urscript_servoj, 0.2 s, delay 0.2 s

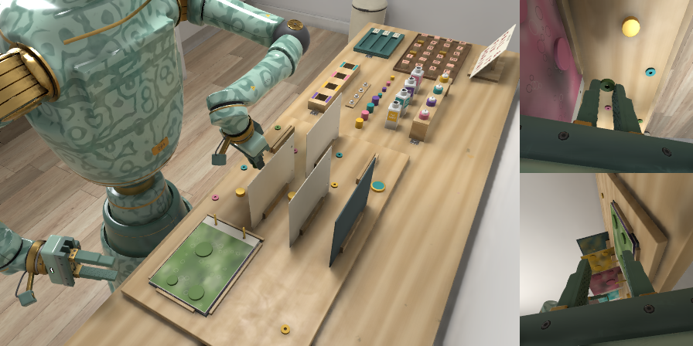R joints -51 19 24 125 141 -38 -8, 281 -319 83, 89 42 -17, -15 -8 -99, 40. L joints 84 15 -94 109 123 -137 40, 391 76 114, 9 34 -94, -96 27 1, 17. Torso joints 324. Base. Camera 820 -576 813, -39 61 -69, 86 52 -3
servoj([-0.8890, 0.3326, 0.4188, 2.1755, 2.4624, -0.6712, -0.1375]) # right
rq_move(161) # right
servoj([1.4631, 0.2623, -1.6349, 1.8970, 2.1547, -2.3961, 0.6958]) # left
rq_move(216) # left
set_torso([0.324])
set_base([0.000, 0.000, 0.0000])

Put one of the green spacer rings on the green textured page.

servoj([-0.8890, 0.3334, 0.4193, 2.1756, 2.4632, -0.6719, -0.1370]) # right
servoj([1.4629, -0.0433, -1.6604, 1.5927, 2.1868, -2.3408, 0.8233]) # left
rq_move(224) # left
set_base([0.000, 0.000, -0.0004])
